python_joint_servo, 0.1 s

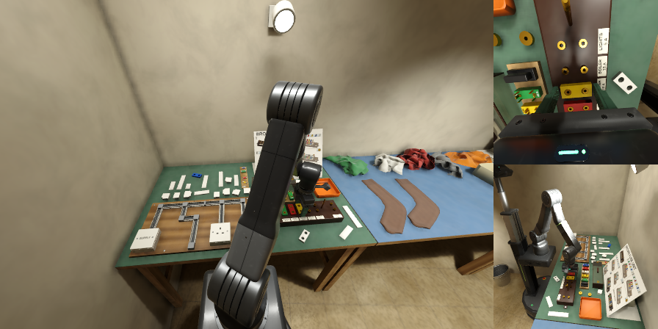R joints 33 42 97 0 41 56, 403 -298 53, 0 0 -100, -100 -2 0, 66. Torso joints 469. Base. Camera -82 -8 704, 79 -6 -61, -7 -100 0
arm.servo_j([0.570, 0.736, 1.693, -0.002, 0.715, 0.983])
arm.gripper.move(0.066)
torso.move(0.469)
base.move(0.000, 0.000, 0.000)

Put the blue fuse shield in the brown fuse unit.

arm.servo_j([0.567, 0.705, 1.689, -0.002, 0.750, 0.985])
arm.gripper.move(0.072)
